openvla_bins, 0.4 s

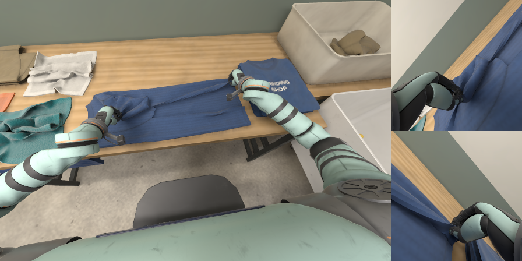R 166 -227 618, -8 0 100, -11 -99 -1, 0, tips 14 38 102, 19 48 105, 6 46 105. L -298 -45 505, -7 11 99, 12 99 -10, 0, tips 13 -42 102, 19 -49 106, 5 -41 102. Base. Head -9 54. Camera 1292, 3 -42 -91

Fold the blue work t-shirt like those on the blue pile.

128 128 128 129 128 128 0 128 128 128 128 128 128 128 128 128 128 129 129 128 128 128 0 128 128 128 128 128 128 128 128 128 128 128 128 128 128
